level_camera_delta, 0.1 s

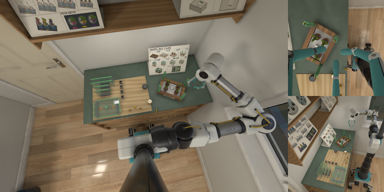R 372 797 395, 2 100 3, -37 4 -93, 34, tips 0 -34 199, 16 9 199, -16 9 200. Base. Camera 1160, -1 93 36, 100 1 0

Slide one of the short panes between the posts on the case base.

R503501501500500500499t500500499i500500500m500500500 B500510500
